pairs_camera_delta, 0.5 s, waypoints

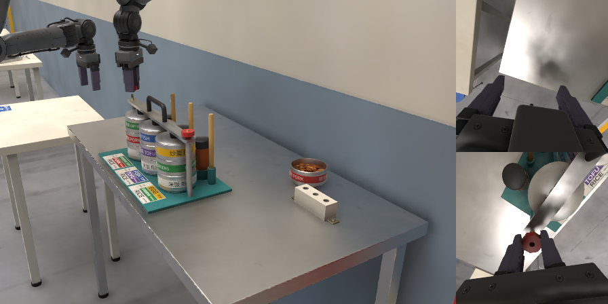R -317 -216 1466, -1 92 38, -25 37 -90, 31. L -530 -259 1699, 0 93 38, 66 29 -69, 94. Base. Camera 583, 0 -93 -38

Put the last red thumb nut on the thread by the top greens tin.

R: position x=+0 y=+6 z=+1 rotation rx=+0.0 ry=+0.0 rz=-0.1 grip=-31 | L: position x=+0 y=+0 z=+0 | base forward=+0 left=+0 turn_left=+0.0
